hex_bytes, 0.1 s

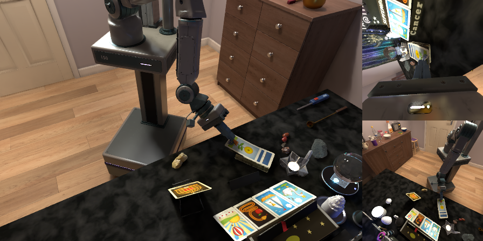R 181 629 567, 70 58 -41, -50 81 30, 0. Camera 692, 0 70 72, 100 0 0

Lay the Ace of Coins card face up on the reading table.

7FE7B77D8800800800FFF
